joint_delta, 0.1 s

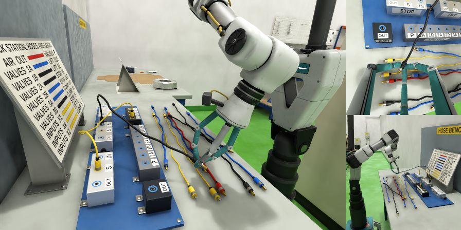R joints 127 -8 -114 91 -78 78 35, 477 136 69, 34 -23 -91, -56 -83 1, 6, tips 0 -13 199, 4 7 196, -4 7 196. Torso joints 275. Base. Camera 682 523 354, -29 -89 -35, -96 29 6

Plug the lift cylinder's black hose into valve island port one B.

R545520527497519539470517t500526489i477482487m523483487 B500500500
